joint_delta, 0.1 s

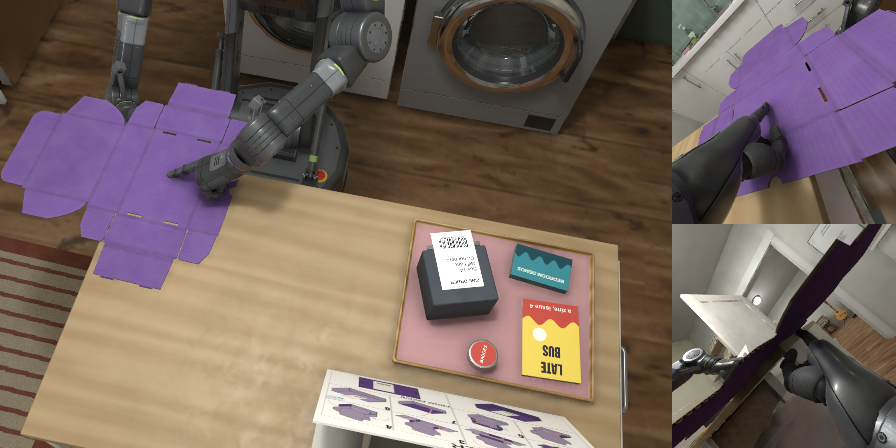R joints 6 5 1 35 147 -76 -72, 398 -130 765, 31 94 16, 89 -35 31, 0, tips 31 83 87, 27 144 97, 6 41 64, -9 38 58, -21 37 54. L joints 41 12 -39 63 60 -72 -57, 506 57 804, -1 6 -100, -17 98 6, 0, tips 31 -81 84, 27 -149 89, 6 -41 65, -10 -38 58, -22 -37 55. Torso joints 368. Base. Camera 1189 370 1988, -48 -5 -87, -19 98 5

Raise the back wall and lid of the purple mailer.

R495487544515452501518500t500500500i500500500m500500500r500500500l500499501 L506492481483472495517500t501493497i501503504m499501494r501500500l500500500 B500500500
